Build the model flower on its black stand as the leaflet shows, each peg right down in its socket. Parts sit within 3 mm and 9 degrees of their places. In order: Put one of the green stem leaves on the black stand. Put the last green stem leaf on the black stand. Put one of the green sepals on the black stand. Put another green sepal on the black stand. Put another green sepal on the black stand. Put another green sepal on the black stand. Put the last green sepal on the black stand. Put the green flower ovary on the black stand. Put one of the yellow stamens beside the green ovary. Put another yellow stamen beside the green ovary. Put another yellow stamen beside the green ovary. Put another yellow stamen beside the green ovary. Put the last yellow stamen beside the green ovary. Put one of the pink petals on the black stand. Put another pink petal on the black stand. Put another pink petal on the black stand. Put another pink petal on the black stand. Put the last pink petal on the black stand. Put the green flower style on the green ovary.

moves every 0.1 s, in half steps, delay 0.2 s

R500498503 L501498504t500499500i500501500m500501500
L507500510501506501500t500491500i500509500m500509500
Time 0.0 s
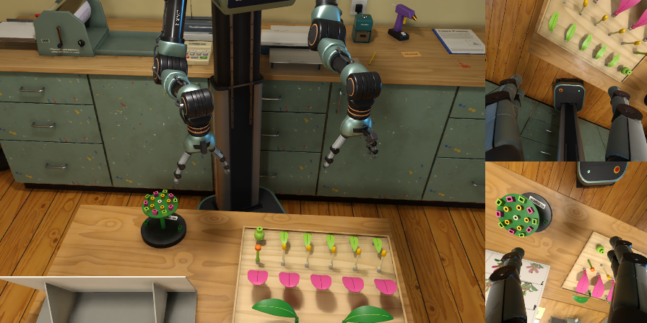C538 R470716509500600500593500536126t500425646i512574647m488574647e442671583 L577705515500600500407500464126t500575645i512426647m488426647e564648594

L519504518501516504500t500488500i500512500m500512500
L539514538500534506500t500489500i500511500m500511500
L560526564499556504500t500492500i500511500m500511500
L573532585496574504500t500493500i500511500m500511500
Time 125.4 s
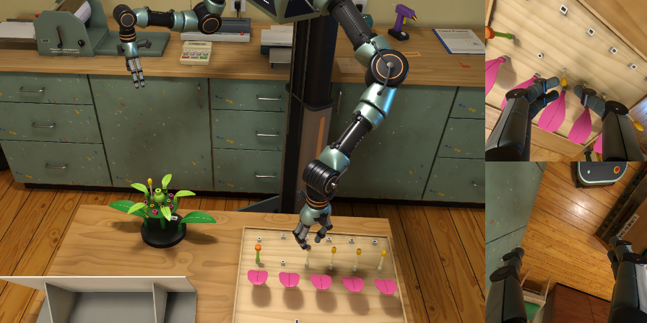C538 R394716656500600500544500410126t500425646i512574647m488574647e465671690 L548746472500600500590500543022t500520645i512482647m488481646e591640520

L500508503
L499520504
L499526504
L500524503
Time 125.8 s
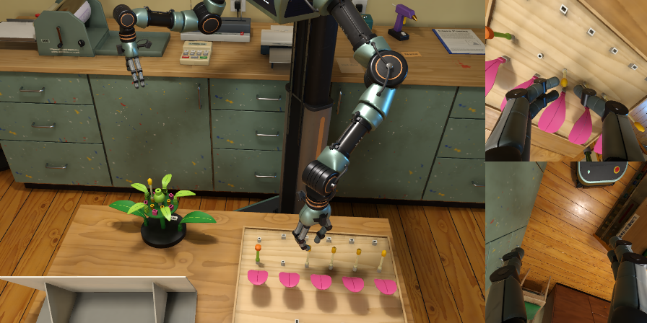C538 R394716656500600500544500410126t500425646i512574647m488574647e465671690 L548748473500600500590500543022t500520645i512482647m488481646e590643521

L501518504
L500510503
hold
hold
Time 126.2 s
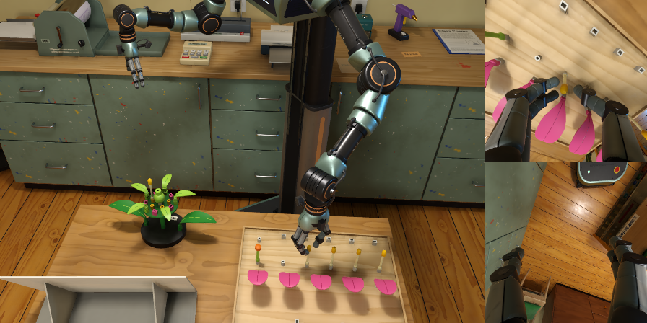C538 R394716656500600500544500410126t500425646i512574647m488574647e465671690 L548753473500600500590500543022t500520645i512482647m488481646e588646523

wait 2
L501498501t500496500i500504500m500503500
Li500505500m500504500
Lt500496500i500505500m500504500
Lt500496500i500505500m500504500
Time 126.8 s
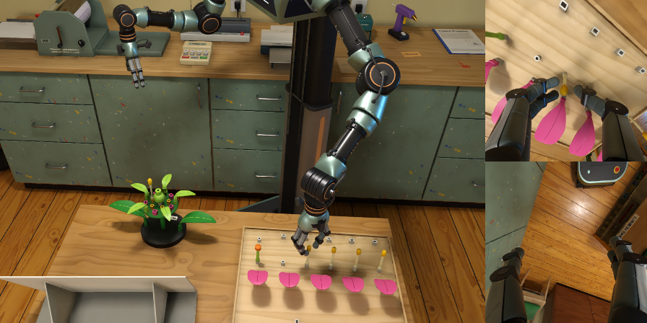C538 R394716656500600500544500410126t500425646i512574647m488574647e465671690 L548753473500600500590500543020t500519645i512482647m488482646e587647523

Lt500496500i500505500m500504500
Lt500496500i500505500m500504500
Lt500496500i500506500m500504500
Lt500496500i500506500m500504500
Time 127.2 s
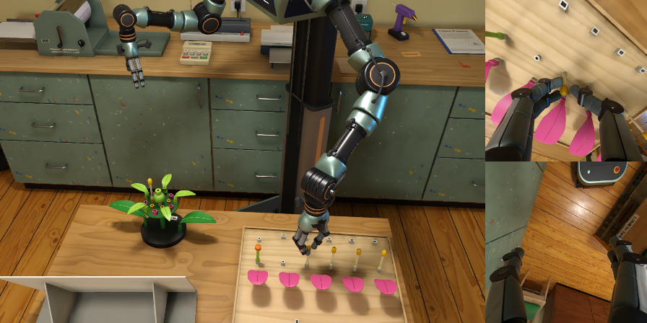C538 R394716656500600500544500410126t500425646i512574647m488574647e465671690 L548753473500600500590500543009t500514645i512488647m488487646e587647523

Lt500501500m500504500
Lt500498499i500502499m500501499
Lt500496498i500502498m500502499
Lm500501499
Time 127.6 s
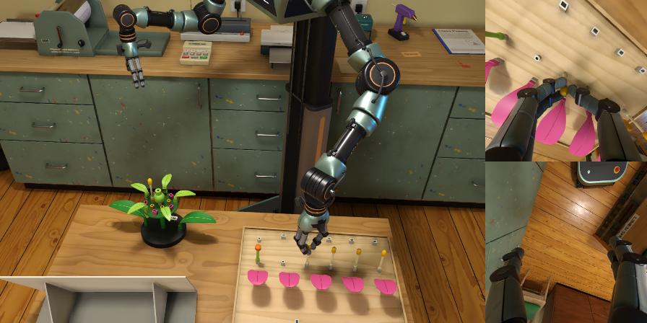C538 R394716656500600500544500410126t500425646i512574647m488574647e465671690 L547753473500600500590500543003t500512646i512494647m488490647e587647523

Lt500495498i500502499m500502499
Lt500496499m500503499
hold
L501494501
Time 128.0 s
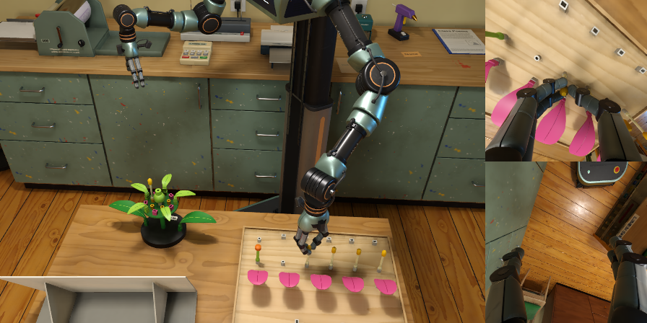C538 R394716656500600500544500410126t500425646i512574647m488574647e465671690 L548753473500600500590500543002t500511645i512494646m488490646e587647523

L501480501t500497499
L500464503
L489460509
L469462515503498500500
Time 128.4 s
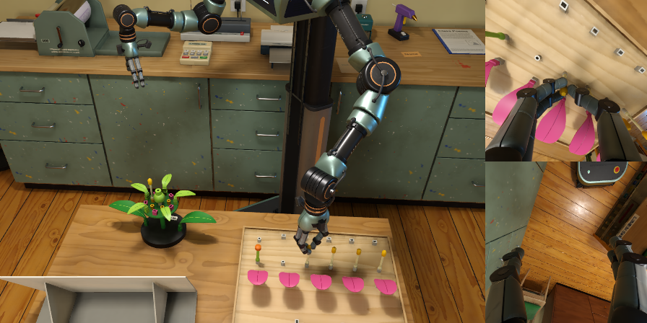C538 R394716656500600500544500410126t500425646i512574647m488574647e465671690 L548751473500600500590500543002t500510645i512494647m488490646e589644521

L434464522504494499500
L403464528504492499500
L382462533503492500500
L379462533503492500500
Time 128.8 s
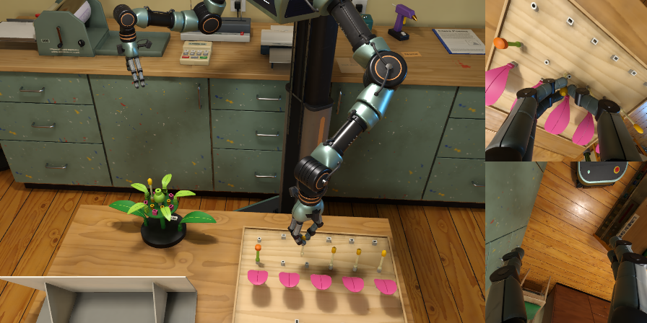C538 R394716656500600500544500410126t500425646i512574647m488574647e465671690 L541744475500600501590499544002t500510645i512494647m488490646e589642520

L376460533501490499500
L377460531500490500500
L377458531501492501500
L375458531500492503500
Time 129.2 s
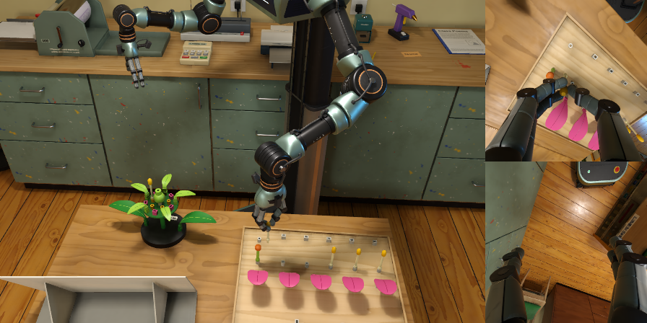C538 R394716656500600500544500410126t500425646i512574647m488574647e465671690 L515736481501600503586498550002t500510645i512494646m488490646e577653523

L379458530499490501500
L379454530499490501500
L382448530499492501500
L380444531497492503500
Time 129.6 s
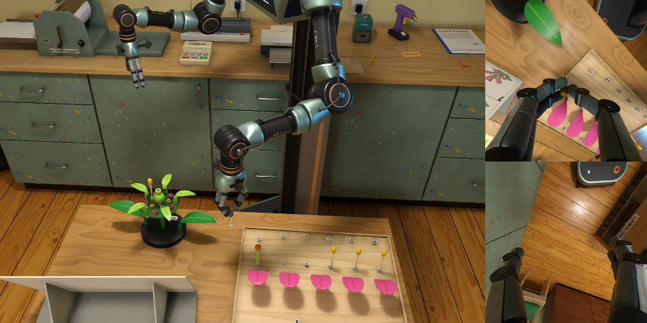C538 R394716656500600500544500410126t500425646i512574647m488574647e465671690 L489728487499600503583499556001t500510645i512494646m488490646e556664528

L382446530494492503500
L382450530494490503500
L379464536496490501500
L379480544497490500500
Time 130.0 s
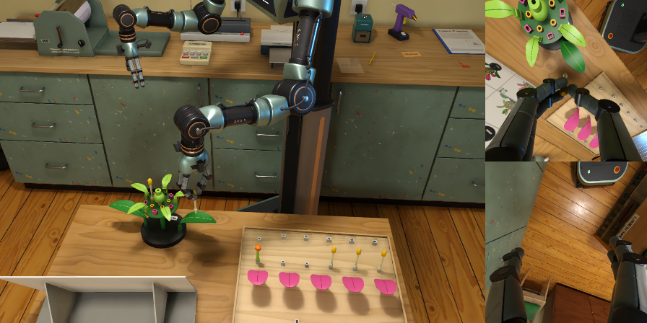C538 R394716656500600500544500410126t500425646i512574647m488574647e465671690 L463717493498600501579501561001t500510645i512494646m488490646e532666534

L396506547497492497500
L417524542
L454532528i500501500
L485530510499498501500m500504499
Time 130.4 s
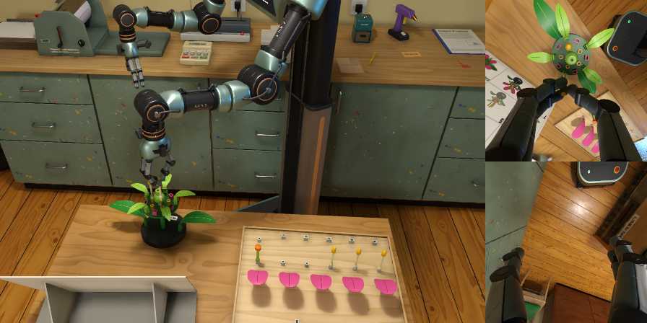C538 R394716656500600500544500410126t500425646i512574647m488574647e465671690 L438714501499600499575502566001t500510645i512494646m488490646e508660542

L501520501
hold
hold
hold
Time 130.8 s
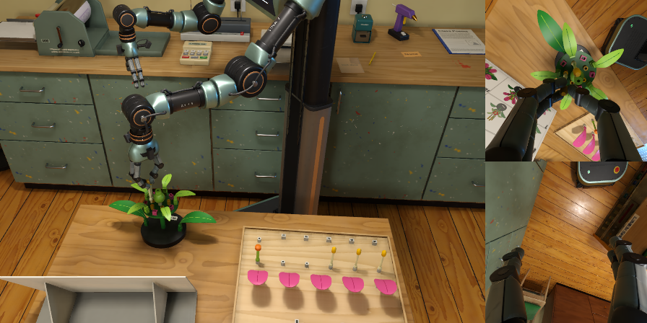C538 R394716656500600500544500410126t500425646i512574647m488574647e465671690 L432720505499600498574502567002t500510645i512493647m488490647e502656544

hold
hold
L504498499
hold
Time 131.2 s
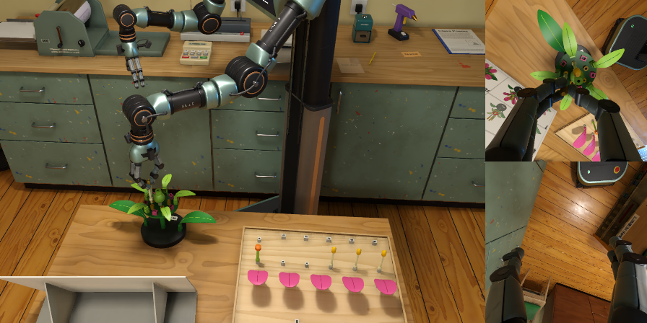C538 R394716656500600500544500410126t500425646i512574647m488574647e465671690 L432720505499600498574502567002t500510645i512493647m488490647e502656544

L504498499
hold
hold
hold
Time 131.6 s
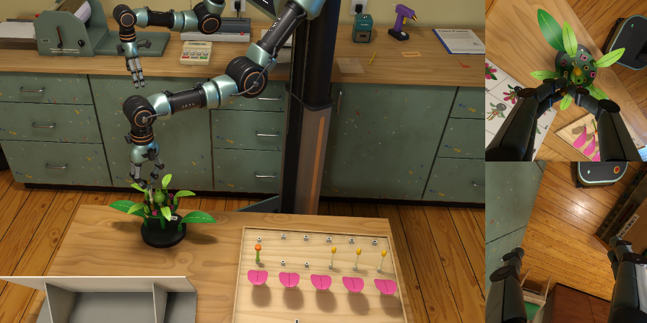C538 R394716656500600500544500410126t500425646i512574647m488574647e465671690 L432720504499600498574502567002t500510645i512493647m488490647e502657544

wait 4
L503500503500500503500
L504502504499500504500
L504504501
L504506499
L504506499
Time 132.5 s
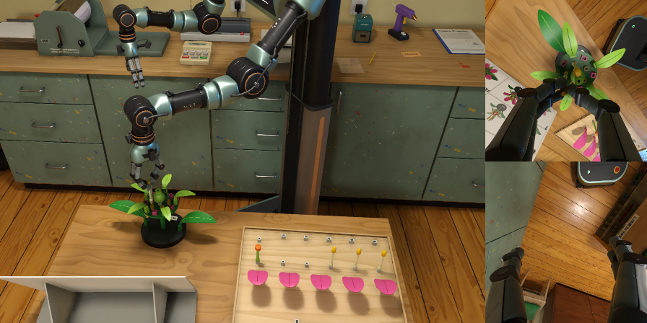C538 R394716656500600500544500410126t500425646i512574647m488574647e465671690 L432721505497600498574503567002t500510645i512493647m488490647e504658545

L504506499
L504508501
L503508500
L501508501
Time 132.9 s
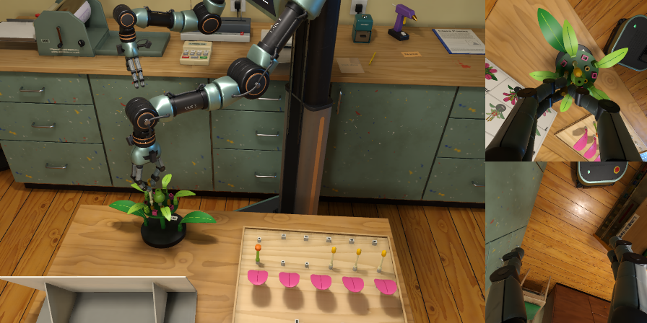C538 R394716656500600500544500410126t500425646i512574647m488574647e465671690 L432722504497600498574504567002t500510645i512493647m488490647e504658544

L501506501
L503508503
hold
L503502500
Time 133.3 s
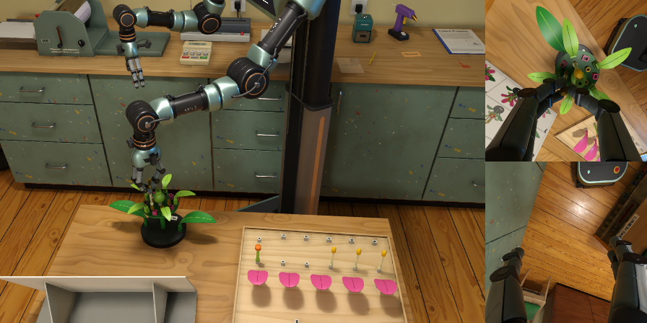C538 R394716656500600500544500410126t500425646i512574647m488574647e465671690 L432724504497600498574504567002t500510645i512493647m488490647e503657544

hold
L503498500
hold
hold
hold
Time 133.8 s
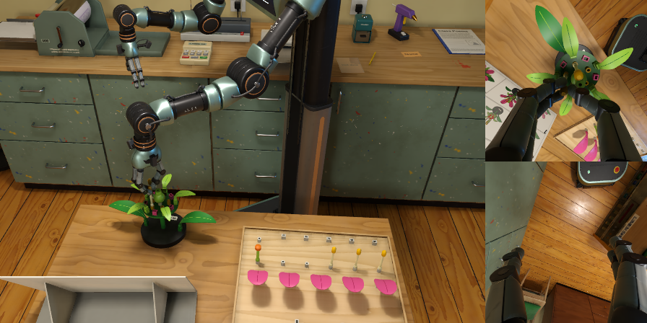C538 R394716656500600500544500410126t500425646i512574647m488574647e465671690 L432725504497600498574504567001t500510645i512494647m488490647e503657544

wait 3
Lt500499500i500501500m500502500
Lt500501500i500499500m500499500
Lt500502500i500498500m500498500
Lt500503500i500497500m500497500
Lt500504500i500495500m500496500
Lt500508500i500488500m500491500
Lt500506500i500487500m500491500
Li500488500m500492500
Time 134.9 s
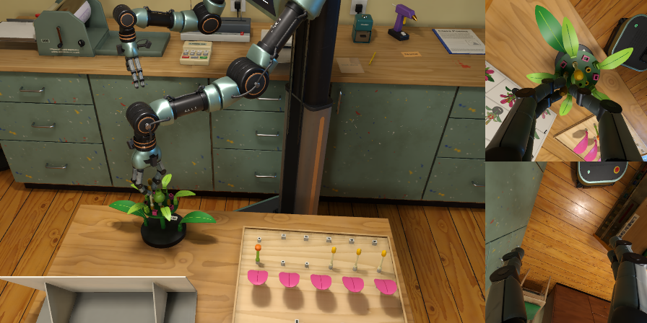C538 R394716656500600500544500410126t500425646i512574647m488574647e465671690 L432725504497600498574504567007t500514645i512491647m488487647e503657544

Li500496500m500499500
Li500501500m500502500
L503488503i500503500
L504474501
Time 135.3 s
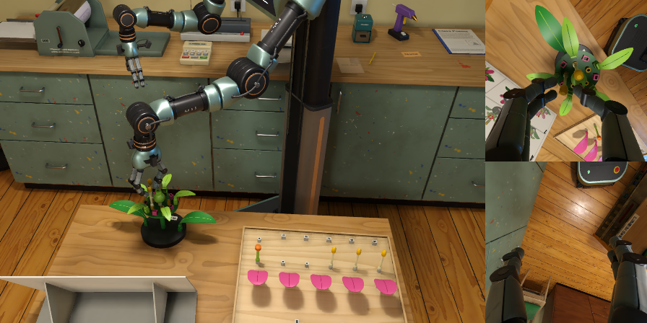C538 R394716656500600500544500410126t500425646i512574647m488574647e465671690 L432725504497600498574504567024t500519646i512478647m488479647e503657544

L510464498
L520462494500502500500
L544472484503506500500
L575492469504512501500
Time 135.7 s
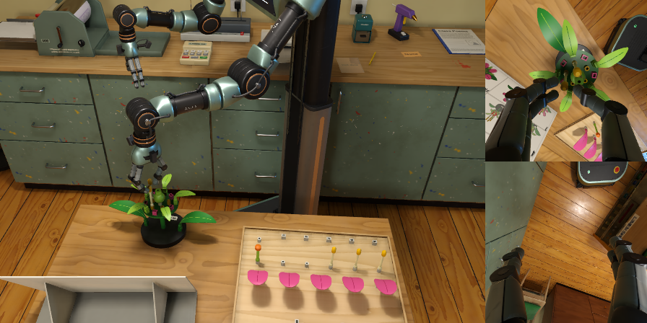C538 R394716656500600500544500410126t500425646i512574647m488574647e465671690 L433720504497600498574504567021t500519646i512481647m488481647e506659544

L603512460504516501500
L618522459504520501500
L625528460503522500500
L624530464503522500500
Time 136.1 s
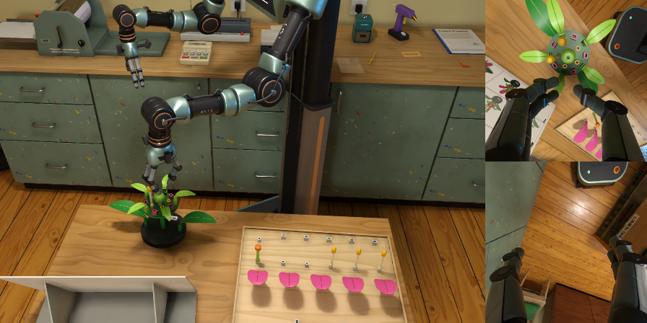C538 R394716656500600500544500410126t500425646i512574647m488574647e465671690 L450720498496600500580503560021t500519646i512481647m488481647e524665538

L625534466503522500500
L620532469501520499500
L623532469501520499500
L628530469501522499500
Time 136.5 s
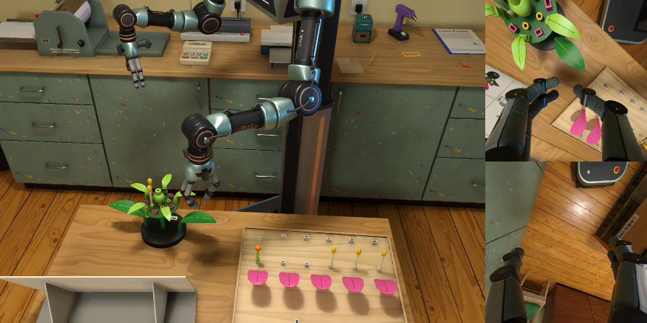C538 R394716656500600500544500410126t500425646i512574647m488574647e465671690 L476727490496600503589502546021t500519646i512481647m488481647e548666531

L628526469500522500500
L625524471499522499500
L628524471500522497500
L626524474500522497500
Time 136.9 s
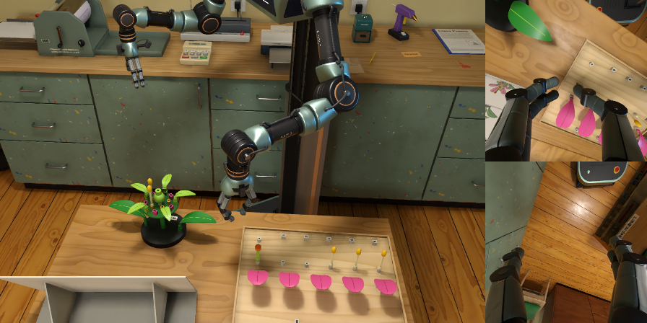C538 R394716656500600500544500410126t500425646i512574647m488574647e465671690 L502733483498600503595501532021t500519646i512481647m488481647e571657524

L626522474499522499500
L627522473499522499500
L626518474500522497500
L630518476500522497500
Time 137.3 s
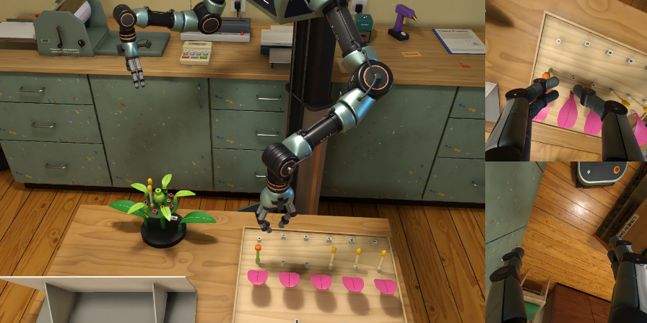C538 R394716656500600500544500410126t500425646i512574647m488574647e465671690 L529738477500600503599500516021t500519646i512481647m488481647e587643519

L621518479499520499500
L610522481497518500500
L588522487496516501500
L559518496496510501500
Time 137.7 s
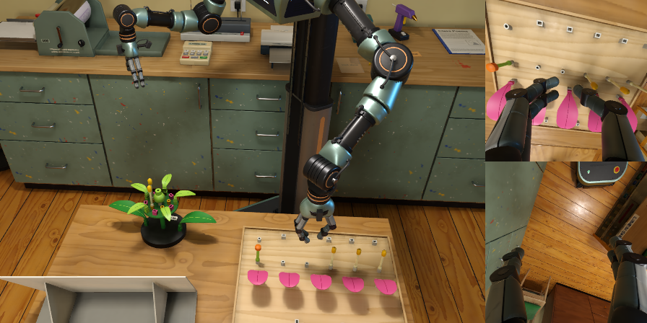C538 R394716656500600500544500410126t500425646i512574647m488574647e465671690 L552742473501600502600499502021t500519646i512481647m488481647e593633516

L530510501497506503500
L511504503499502501500
hold
hold
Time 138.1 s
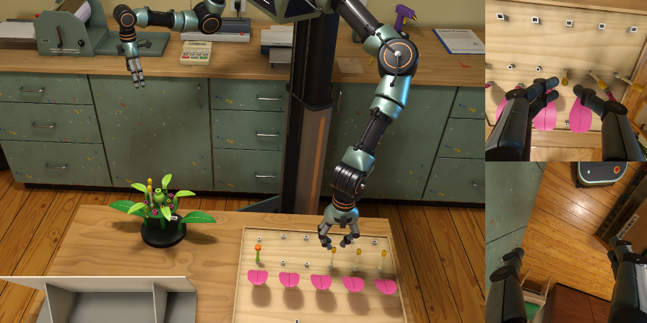C538 R394716656500600500544500410126t500425646i512574647m488574647e465671690 L565747471499600500600501494021t500519646i512481647m488481647e596631518

hold
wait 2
L500496503
L499496504
hold
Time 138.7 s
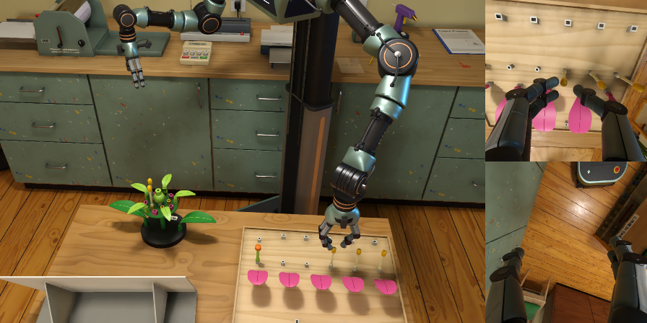C538 R394716656500600500544500410126t500425646i512574647m488574647e465671690 L565747471500600500600500494021t500519646i512481647m488481647e596631518

hold
L501500501
L501508501
L503518503
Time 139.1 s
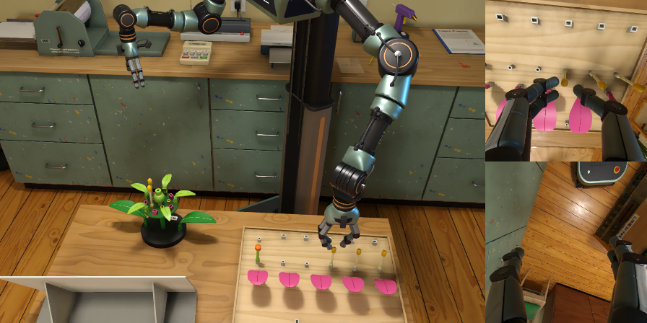C538 R394716656500600500544500410126t500425646i512574647m488574647e465671690 L565747471500600500600500494021t500519646i512481647m488481647e596631517

L501522504
L500522503
L500516503
L500510503
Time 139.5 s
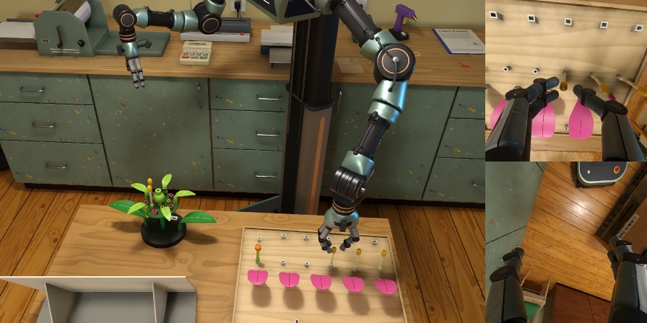C538 R394716656500600500544500410126t500425646i512574647m488574647e465671690 L565751471500600500600500494021t500519646i512481647m488481647e595636520

L500504503
hold
hold
hold
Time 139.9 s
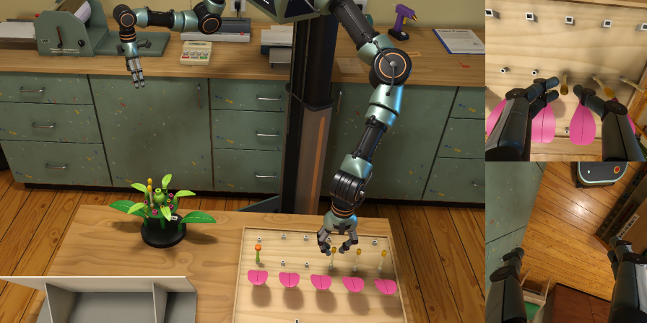C538 R394716656500600500544500410126t500425646i512574647m488574647e465671690 L565753471500600500600500494021t500519646i512481647m488481647e594640522

Lt500495500i500505500m500505500
hold
Lt500495500i500505500m500506500
Lt500495500i500505500m500506500
Lt500495500i500505500m500506500
Lt500495500i500506500m500506500
